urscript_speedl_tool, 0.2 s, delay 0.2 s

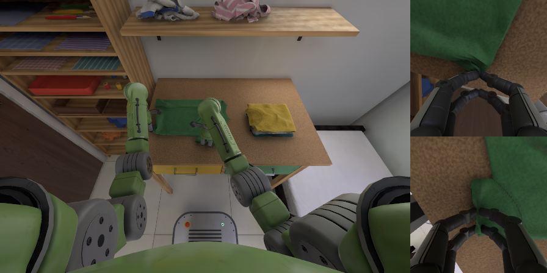R 18 676 397, 0 100 0, 30 0 96, 0, tips 19 -9 144, 18 7 144, -18 8 144, -18 -8 144. L -313 666 471, -11 99 -3, 30 0 -95, 0, tips 18 8 144, 18 -6 143, -18 -5 143, -18 5 142. Base. Head 0 57. Camera 1502, 0 84 54, 100 0 0

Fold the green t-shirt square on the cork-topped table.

speedl(in_tool([0.001, 0.004, -0.019, 0.00, 0.00, 0.00]), a=5) # right
rq_move(255) # right
set_thumb([0.000, 0.000, 0.000]) # right
set_index([0.000, 0.000, 0.000]) # right
set_middle([0.000, 0.000, 0.000]) # right
set_ring([0.000, 0.000, 0.000]) # right
speedl(in_tool([-0.019, 0.041, -0.008, 0.04, 0.00, 0.35]), a=5) # left
rq_move(255) # left
set_thumb([0.000, 0.000, 0.000]) # left
set_index([0.000, 0.000, 0.000]) # left
set_middle([0.000, 0.000, 0.000]) # left
set_ring([0.000, 0.000, 0.000]) # left
set_base([0.000, 0.000, 0.00])
set_head([0.00, 0.00])
